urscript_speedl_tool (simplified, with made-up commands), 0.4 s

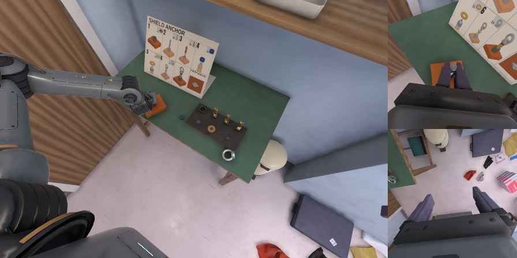R 523 439 -55, 0 100 2, 85 1 -53, 94. L -228 648 483, -14 67 73, 98 0 19, 15. Base. Head 33 66. Camera 772, 0 91 41, 100 0 0

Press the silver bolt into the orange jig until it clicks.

right: speedl(in_tool([0.000, 0.000, 0.000, 0.00, 0.00, 0.00]), a=5)
right: rq_move(0)
left: speedl(in_tool([0.018, 0.004, -0.009, 0.00, 0.04, -0.01]), a=5)
left: rq_move(255)
set_base([0.000, 0.000, 0.000])
set_head([0.00, 0.00])
